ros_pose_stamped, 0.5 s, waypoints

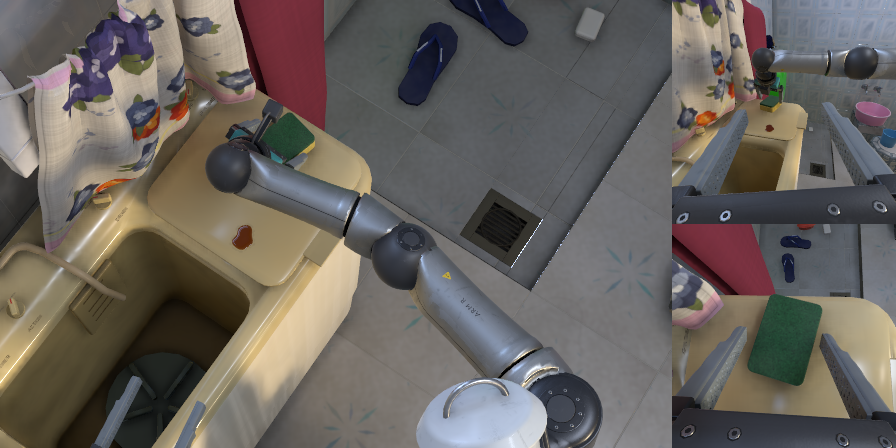R 587 -364 45, 9 -57 -82, -99 3 -13, 80. L 444 75 246, 20 -98 -10, -97 -21 12, 80. Camera 136 180 1664, 17 -28 -94, -83 -56 1
right_pose: {position: {x: 0.5873, y: -0.3638, z: 0.0446}, orientation: {x: 0.651, y: -0.695, z: 0.251, w: 0.172}}
right_gripper: {position: 0.0800}
left_pose: {position: {x: 0.4443, y: 0.0747, z: 0.2459}, orientation: {x: 0.601, y: -0.436, z: 0.493, w: 0.454}}
left_gripper: {position: 0.0800}

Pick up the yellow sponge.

right_pose: {position: {x: 0.5802, y: -0.3665, z: 0.0307}, orientation: {x: 0.658, y: -0.689, z: 0.242, w: 0.183}}
left_pose: {position: {x: 0.4442, y: 0.0747, z: 0.2461}, orientation: {x: 0.601, y: -0.436, z: 0.493, w: 0.454}}
